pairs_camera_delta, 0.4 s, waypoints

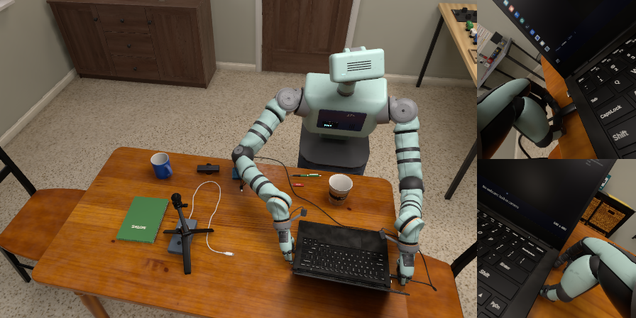R 195 349 1268, 37 72 59, -23 68 -70, 21, tips 11 16 105, 12 63 106, 5 37 62. L 545 408 1202, 4 72 69, 3 -69 72, 0, tips 12 -32 90, 16 -44 92, 6 -38 52. Base. Camera 1151, -4 -72 -69

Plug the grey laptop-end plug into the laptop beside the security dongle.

R: position x=+5 y=+0 z=+0 rotation rx=-0.1 ry=+0.1 rz=-0.4 grip=+1 thumb thumb_x=+3 thumb_y=-1 thumb_z=+1 index index_x=+2 index_y=+1 index_z=+0 middle middle_x=+0 middle_y=+0 middle_z=+0 | L: position x=-6 y=-1 z=+1 rotation rx=+0.0 ry=+0.1 rz=+0.2 thumb thumb_x=+4 thumb_y=-11 thumb_z=-6 index index_x=+1 index_y=+11 index_z=-8 middle middle_x=+0 middle_y=+0 middle_z=+0 | base forward=+0 left=+0 turn_left=+0.0
